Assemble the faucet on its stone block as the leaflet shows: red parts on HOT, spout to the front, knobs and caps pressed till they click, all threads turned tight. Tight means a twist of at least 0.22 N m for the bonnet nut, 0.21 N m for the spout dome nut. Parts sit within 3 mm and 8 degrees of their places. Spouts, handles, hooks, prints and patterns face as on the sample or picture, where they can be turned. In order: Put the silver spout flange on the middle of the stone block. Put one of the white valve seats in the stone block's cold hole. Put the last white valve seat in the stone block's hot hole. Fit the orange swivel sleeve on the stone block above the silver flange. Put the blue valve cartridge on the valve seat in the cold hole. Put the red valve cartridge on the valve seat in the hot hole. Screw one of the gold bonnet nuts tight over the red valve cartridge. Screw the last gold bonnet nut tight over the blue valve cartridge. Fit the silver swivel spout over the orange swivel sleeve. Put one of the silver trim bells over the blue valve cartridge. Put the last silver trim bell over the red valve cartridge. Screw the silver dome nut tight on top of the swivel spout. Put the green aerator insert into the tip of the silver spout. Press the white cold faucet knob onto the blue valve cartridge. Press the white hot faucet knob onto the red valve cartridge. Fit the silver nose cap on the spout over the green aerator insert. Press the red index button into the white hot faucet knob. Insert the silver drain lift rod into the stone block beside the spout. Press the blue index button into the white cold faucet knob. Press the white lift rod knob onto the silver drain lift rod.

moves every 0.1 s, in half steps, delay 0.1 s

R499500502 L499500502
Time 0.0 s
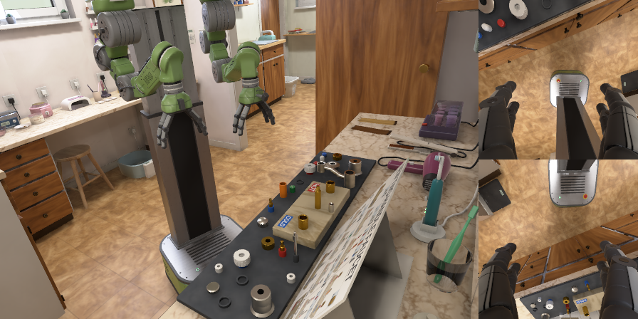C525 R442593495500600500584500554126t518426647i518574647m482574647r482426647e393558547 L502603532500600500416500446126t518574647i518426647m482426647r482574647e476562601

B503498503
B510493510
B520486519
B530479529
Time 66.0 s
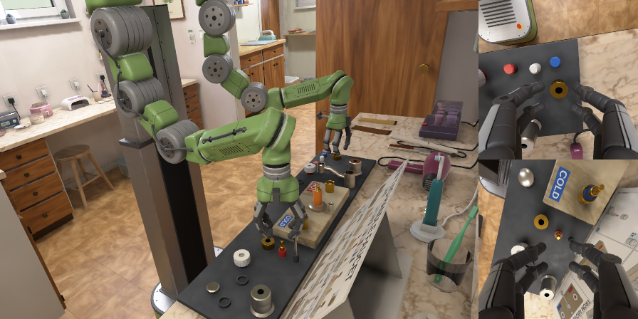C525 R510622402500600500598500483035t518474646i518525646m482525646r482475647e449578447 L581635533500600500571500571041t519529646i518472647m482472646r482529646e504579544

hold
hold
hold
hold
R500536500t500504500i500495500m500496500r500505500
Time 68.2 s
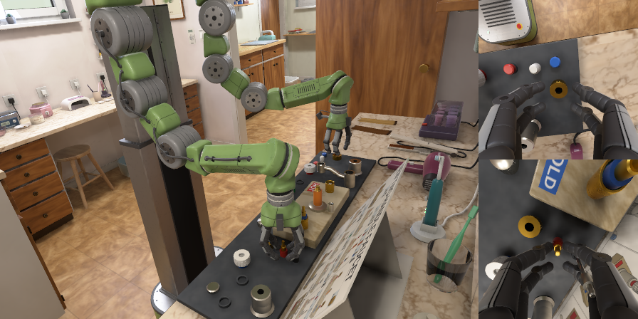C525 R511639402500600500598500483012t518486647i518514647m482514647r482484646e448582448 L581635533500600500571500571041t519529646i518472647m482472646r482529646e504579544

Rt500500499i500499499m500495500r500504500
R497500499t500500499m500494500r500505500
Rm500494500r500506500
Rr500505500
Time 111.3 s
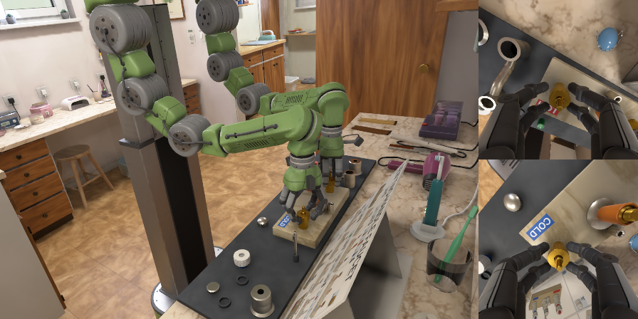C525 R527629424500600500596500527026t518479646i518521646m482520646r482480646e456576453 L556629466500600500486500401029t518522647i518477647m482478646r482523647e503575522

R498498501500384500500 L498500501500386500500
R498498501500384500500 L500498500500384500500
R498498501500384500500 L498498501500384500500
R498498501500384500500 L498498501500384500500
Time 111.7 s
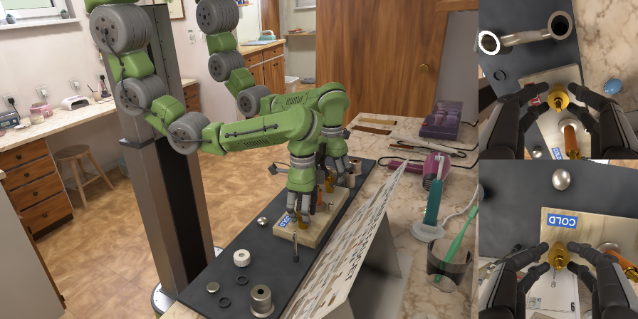C525 R527629424500600500544500590027t518478646i518521646m482522647r482478646e456575453 L556629465500600500564500423029t518522647i518477647m482478646r482523647e503576522

R498498501500384500500 L498498501500384500500
R498498501500384500500 L498498501500384500500
R498498501500384500500 L498500501500384500500
R498498501500384500500 L498498501500386500500
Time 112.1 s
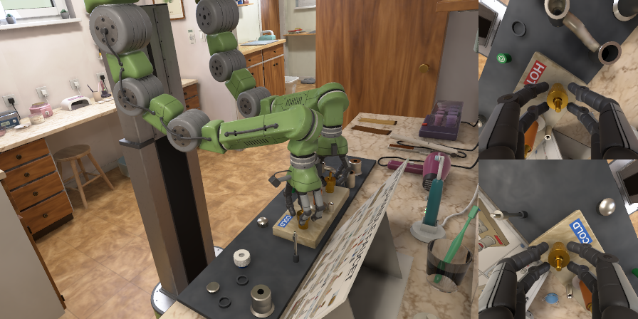C525 R527629423500600500454500589027t518478646i518521646m482522647r482478646e456573453 L556629466500600500600500506029t518522647i518477647m482478646r482523647e503578521

R498500504500384500500 L498498501500384500500
R499498503500384500500 L498498501500384500500
R498498501500384500500 L498498501500384500500
R498498501502386499500 L499498503500384500500
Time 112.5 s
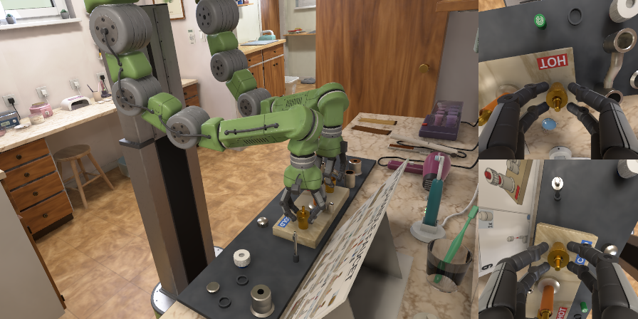C525 R527629424499600500403499525027t518478646i518521646m482522647r482478646e456571453 L556629465500600500563500578029t518522647i518477647m482478646r482523647e503579521

R498500501502386499500 L499500503498386501500
R498498501499384498500 L498498501498384501500
R498498501499384498500 L498498501500384500500
R498498501500384500500 L498498501500384500500
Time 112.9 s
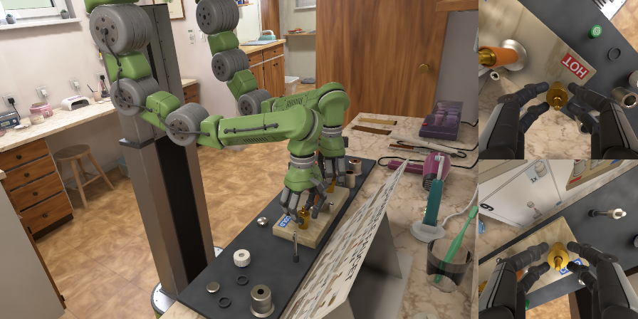C525 R527629424500600500411500455028t518478646i518521646m482522647r482478646e456569453 L556629465500600500495500600029t518522647i518477647m482478646r482523647e504580521

R498498501500384500500 L498498501500386500500
R498498501500384500500 L498498501500386500500
R498500501500392500500 L498500501500390500500
R498498501500402500500 L498498501500400500500
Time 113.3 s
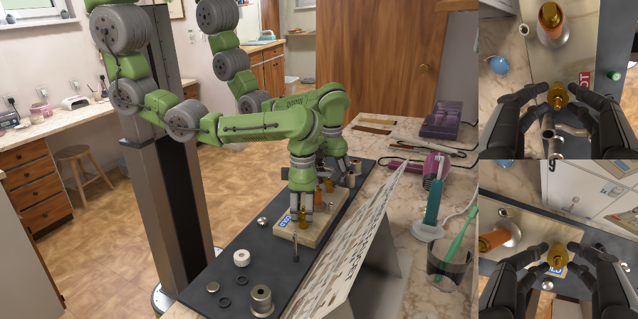C525 R527629424500600500484500401028t518478646i518521646m482522647r482478646e456566453 L556629466500600500417500556029t518522647i518478647m482478646r482523647e504581521

R498498501500422500500e502466499 L498498501500422500500e503502498
R498498501500444500500 L499498503500444500500
R497498502500470500500 L498498501499470498500
hold
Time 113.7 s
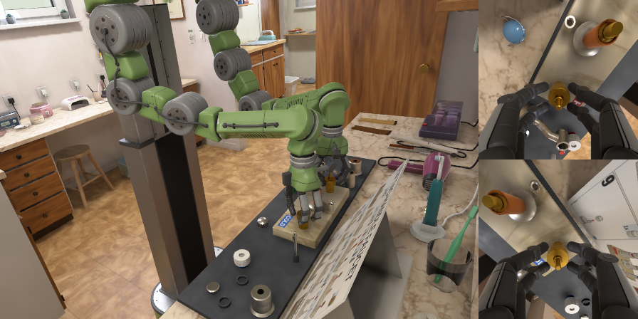C525 R527629424500600500533500406028t518478646i518521646m482522647r482478646e456561453 L556629466499600500400499508029t518522647i518478647m482478646r482523647e504581521

hold
hold
R498502501t500502500i500498500m500497500r500502500 L499502503t500496500i500503500m500502500r500497500
R498504501t500508500i500492500m500492500r500508500 L499504503t500491500i500508500m500508500r500491500
Rt500504500i500497500m500497500r500503500 Lt500494500i500506500m500506500r500494500
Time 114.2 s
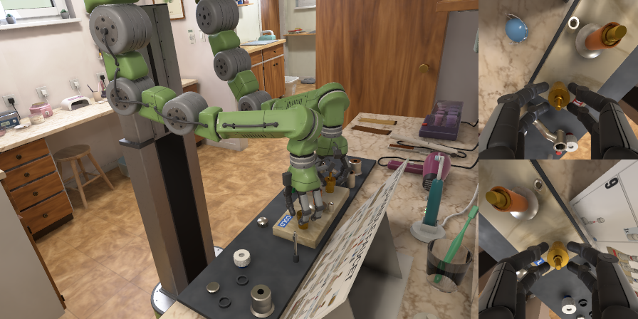C525 R527629424500600500535500406027t518478646i518521646m482521647r482478646e456561453 L556629465500600500400500507027t518521647i518478647m482478646r482522647e504581521

R498500501500504500500t500504499i500493498m500493498r500507498 L498500501500504500500t500497498i500505498m500505498r500495498
R498498501500518500500t500507497i500488496m500488496r500512496 L498498501500518500500t500494496i500508496m500508496r500492496
R498498501500538500500i500489496m500489496r500511496 L498498501500538500500t500490495i500513494m500512494r500488494
R498498501500566500500t500506498i500493498m500494498r500506498 L499498503500566500500t500493497i500509496m500507497r500492497
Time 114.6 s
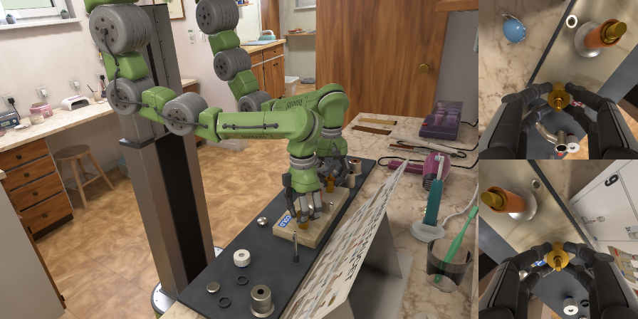C525 R527629424500600500530500405015t518484646i518515646m482513645r482486645e456561453 L556630465500600500401500512017t519517646i518484646m482486645r482514645e504581521

R498498501499588498500t500507498i500493497m500495498r500506498 L499498503500588500500t499493498i500510497m500506498r500493497
R499498503499604498500i500492497m500494498r500507498 L499498503500602500500t499495498i500508497m500504499r500494498
R499498503500612500500r500507497 L499496503500612500500t499494498i500510497m500506498r500493497
R500498500500614500500t500507497i500490496m500491496r500509496 L499498503500616500500i500511496m500507497r500492497
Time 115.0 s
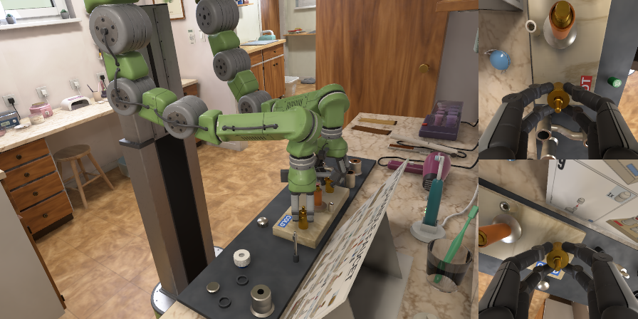C525 R527630424500600500473500404012t519485646i518513645m482512645r482487645e455564453 L556630465500600500423500564014t519515645i518485645m482488644r482512644e504581521

R500498500500616500500t500508496i500488495m500489495r500511495 L499498503500616500500m500508497r500493497
R500498500500616500500i500488495r500512495 L499498503500616500500
R500496500500616500500t499507497 L499498503500616500500
R500496500498616501500 L498496504500616500500
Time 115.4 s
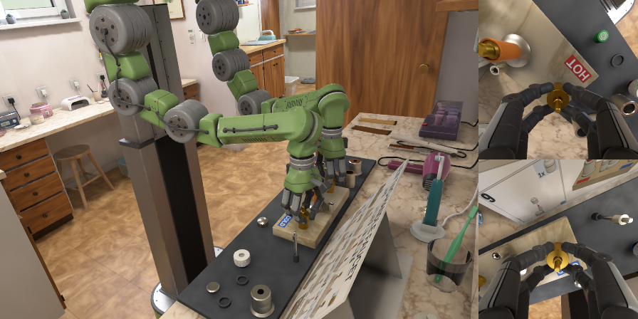C525 R527630424500600501411500455010t519487645i518513645m482511645r482488645e456567453 L556630465500600500496500600013t519514645i518485645m482488644r482511644e504580521

R500496500498616501500 L499496505500616500500
R499496498497616499500 L499498505500616500500
R499496498499616498500 L499498505499616498500m500509496
R499496498500616500500 L499496505501616497500
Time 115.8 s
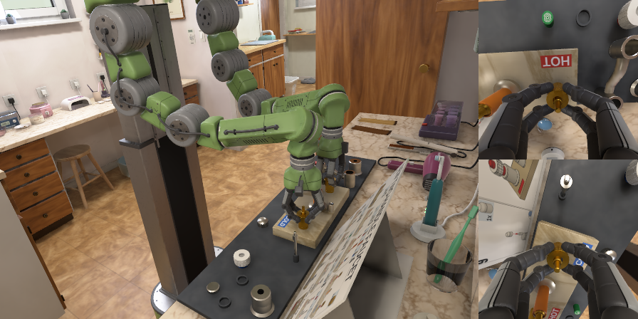C525 R527630424500600500407499535010t519487645i518513645m482512645r482488645e456569453 L556630465499600500571501571013t519513645i518485645m482488644r482511644e504579521

R499496498500616500500 L499496505502616499500
R497496499498616501500 L499498505502616499500t500496498r500493497
R497496499498616501500 L500496507500616500500m500510496
R497496499498616501500 L500496507500616500500
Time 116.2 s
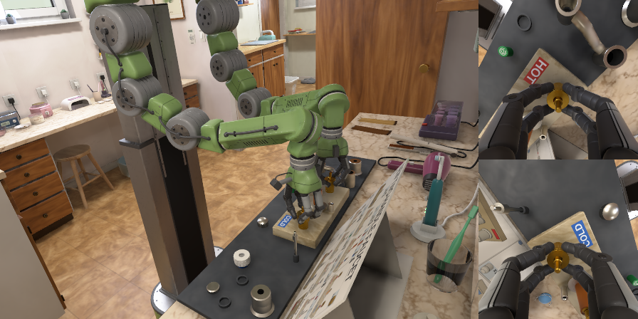C525 R527630424500600501463499593010t519487645i518513645m482512645r482488645e456572453 L556630465500600500600500495012t519514645i518486645m482488644r482511644e503578521

R497496499500616500500 L501496506499616498500i500509496
R497496499500616500500 L501496506499616498500r500491496
R497496499500616500500 L503496505499616498500
R497496499498616501500 L503496505500616500500i500508497m500508496
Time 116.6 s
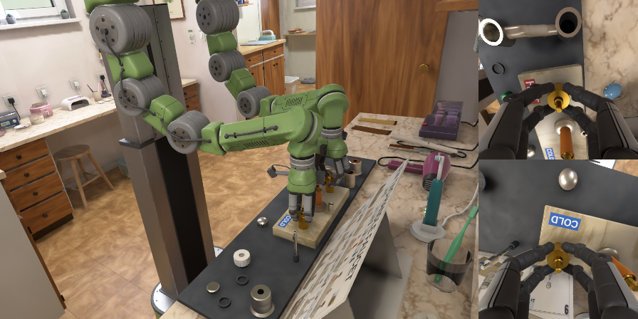C525 R527630424500600501544499590010t519487645i518513645m482512645r482488645e456574453 L555630465500600500563500423012t519514645i518487645m482489644r482512644e503577522

R497496499498616501500 L503496505500616500500
R498496501500616500500 L502496503499616498500
R498496501500616500500 L502496503499614498500
R498496501500616500500 L502496503499616498500
